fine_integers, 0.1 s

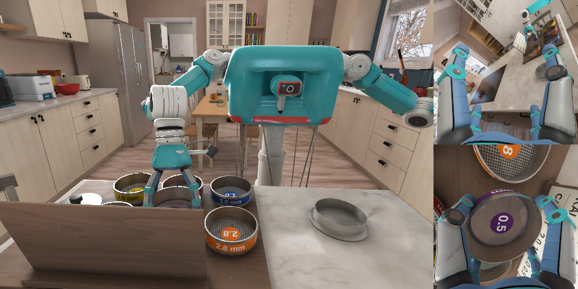R 613 -311 91, 31 7 -95, 81 -54 23, 111, tips 0 -63 125, 62 0 124, 0 61 124, -62 0 124. L 415 401 339, 47 -88 -9, -88 -47 -3, 126, tips 0 73 123, 73 0 123, 0 -73 123, -73 0 123. Base. Camera 1006 -192 375, -93 -7 -35, -7 100 0
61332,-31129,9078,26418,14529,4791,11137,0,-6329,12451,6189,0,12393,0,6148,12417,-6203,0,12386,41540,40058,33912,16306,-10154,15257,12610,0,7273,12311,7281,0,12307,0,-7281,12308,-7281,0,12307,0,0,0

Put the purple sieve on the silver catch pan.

60375,-26483,10350,26421,14546,4776,9654,0,-5636,12576,4958,0,12574,0,4918,12603,-4902,0,12567,41535,40082,33899,16302,-10156,15266,12610,0,7274,12311,7282,0,12307,0,-7282,12307,-7282,0,12307,-1,0,2
